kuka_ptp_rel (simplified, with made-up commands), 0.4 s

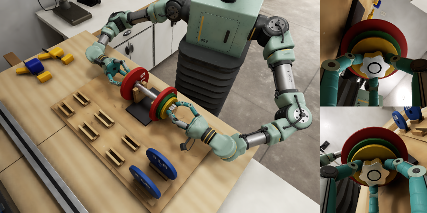R joints 4 67 -10 101 -43 71 -131, 421 -282 105, 26 97 0, 33 -9 -94, 47, tips 0 -30 146, 28 15 147, -28 16 146. L joints 66 33 -79 81 -35 68 -59, 489 -24 103, -26 -97 0, 80 -22 56, 45, tips 0 32 146, 25 -15 146, -26 -15 146. Torso joints 477. Base. Camera 910 119 738, -53 -26 -81, -45 89 1

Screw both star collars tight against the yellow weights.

R: PTP_REL {A1 5.87, A2 5.38, A3 -11.79, A4 -0.02, A5 9.10, A6 -2.29, A7 41.66}
R: GRIP(30.2)
R: SET_thumb({thumb_x 0.0, thumb_y 12.9, thumb_z -7.3})
R: SET_index({index_x -15.1, index_y -8.3, index_z -12.6})
R: SET_middle({middle_x 15.0, middle_y -8.8, middle_z -12.4})
L: PTP_REL {A1 -5.67, A2 -1.54, A3 10.21, A4 0.37, A5 -10.27, A6 2.55, A7 -45.46}
L: GRIP(30.5)
L: SET_index({index_x 1.1, index_y -0.6, index_z 0.4})
